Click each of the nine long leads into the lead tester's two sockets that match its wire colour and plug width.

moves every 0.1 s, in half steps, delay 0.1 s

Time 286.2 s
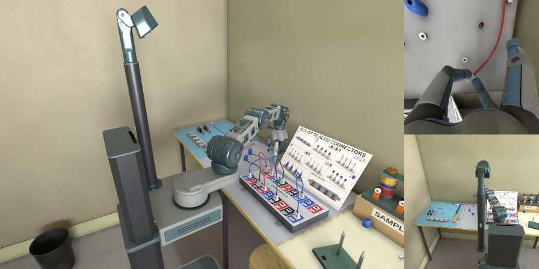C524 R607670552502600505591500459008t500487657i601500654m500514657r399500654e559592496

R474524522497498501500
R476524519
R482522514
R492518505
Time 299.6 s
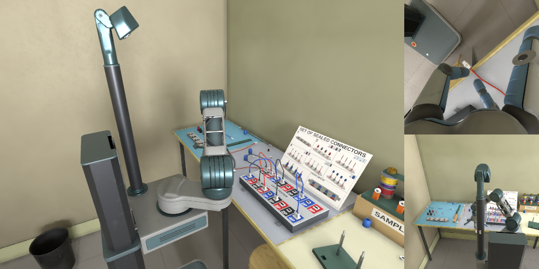C524 R506670508501600499581500558020t500480657i624500638m500519657r376500638e506558454

R499502497497406497500
R497506497497406497500
R497510497498406495500
R495512496496406494500e487506501
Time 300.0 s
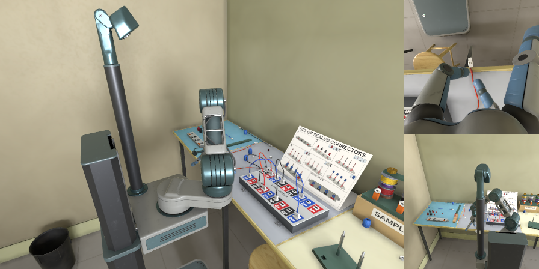C524 R506671508504600499525500597020t500480657i624500638m500520657r376500638e505557455

R491514495497412492500e484504503
R492514493499422491500e484498503
R493514495500436494500e489498502
R495510496500450494500e490498498
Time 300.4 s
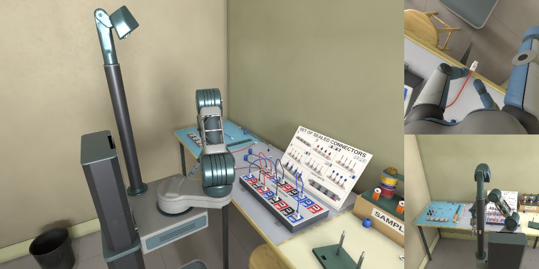C524 R504674507510600501468502595021t500480657i624500638m500520657r376500638e502557456

R497506497500466496500e493500497
R496504499501480498500
R498502499501492498500
hold
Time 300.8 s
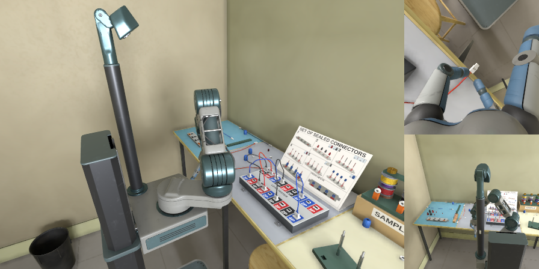C524 R504675506512599504452502588021t500480657i624500638m500520657r376500638e501557455

R500500500500500500500
R500500500
hold
hold
R500510500499500502500
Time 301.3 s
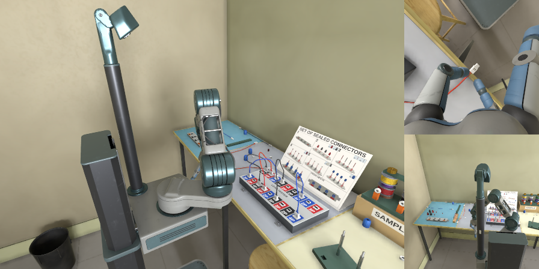C524 R504675506512599504452502588021t500480657i624500638m500520657r376500638e501557455

R501522498
R501528498497500501500
R501528498
R500522500499500502500
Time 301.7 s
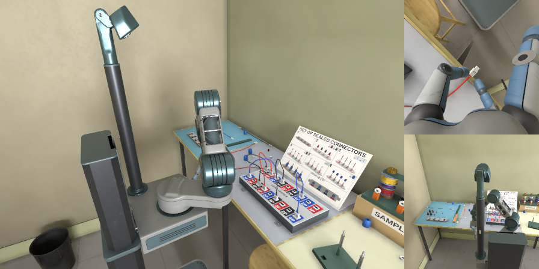C524 R504680506511599502452503588021t500480657i624500638m500520657r376500638e501560459

R500516500
hold
hold
R501500498
